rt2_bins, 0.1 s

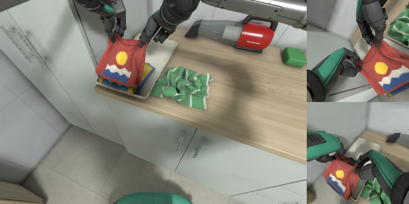R 565 36 1030, -6 57 -82, 97 -15 -17, 0, tips 16 43 122, 24 57 125, 6 55 123, -11 43 56, -22 42 51. L 599 133 1031, 13 23 -96, -85 53 1, 0, tips 17 -44 123, 23 -62 124, 7 -56 125, -10 -43 56, -22 -42 51. Base. Head 0 46. Camera 132 0 1292, 60 0 -80, 0 -100 0

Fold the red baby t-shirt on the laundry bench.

0 123 129 136 127 125 127 255 128 128 128 128 128 128 128 128 128 128 128 128 128 128 128 123 129 135 126 125 128 255 128 127 127 128 129 128 128 128 128 128 128 128 128 128 128 128 128 128 128 128
